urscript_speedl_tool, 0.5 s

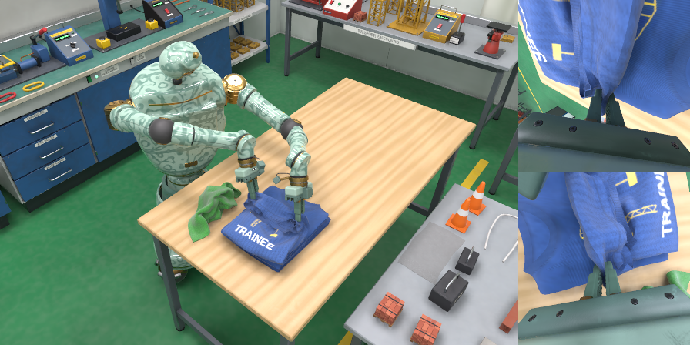R -26 1135 1205, 18 91 -38, -63 -19 -75, 8. L 136 1137 1090, 4 88 -47, 61 36 71, 9. Base. Camera 2033, -1 65 76, 100 1 0

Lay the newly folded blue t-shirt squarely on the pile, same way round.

speedl(in_tool([-0.014, -0.052, 0.003, 0.06, -0.03, 0.04]), a=5) # right
rq_move(243) # right
speedl(in_tool([0.011, 0.046, -0.004, -0.07, 0.06, 0.02]), a=5) # left
rq_move(249) # left
set_base([0.000, 0.000, 0.000])
